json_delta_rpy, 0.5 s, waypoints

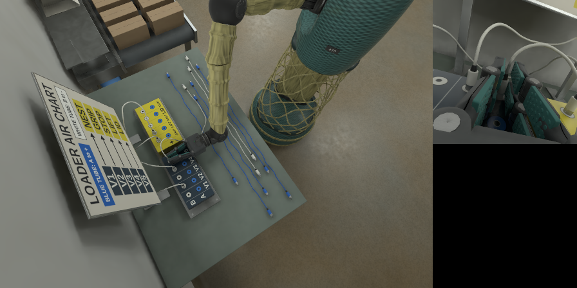R 950 -420 908, 84 -54 0, -54 -84 1, 12. Base. Camera 1116 -165 1809, -32 -12 -94, -45 89 4

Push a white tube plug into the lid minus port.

{"arm": {"position": {"x": -7.6, "y": 4.5, "z": 2.9}, "rotation": {"roll": 0.1, "pitch": 0.1, "yaw": 0.0}, "grip": 0.24}, "base": {"forward": -0.1, "left": 0.0, "turn_left": 0.0}}
